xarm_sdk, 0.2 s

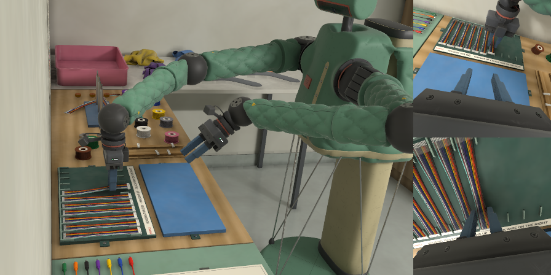R 922 290 815, 0 0 -100, 0 -100 0, 24. L 707 328 920, 76 1 -64, 1 -100 0, 44. Base. Camera 1077 1688 1545, -28 -89 -37, -96 26 9
right.set_servo_cartesian([921.5, 290.2, 815.3, -180.0, -0.2, -0.1])
right.set_gripper_position(188)
left.set_servo_cartesian([706.7, 327.8, 920.2, 180.0, -49.9, 0.5])
left.set_gripper_position(343)
base.move(0.0, 0.0, 0.0)

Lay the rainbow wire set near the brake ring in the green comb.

right.set_servo_cartesian([920.7, 289.5, 808.4, -180.3, -6.5, 0.1])
right.set_gripper_position(13)
left.set_servo_cartesian([706.7, 327.8, 920.2, 180.1, -49.9, 0.3])
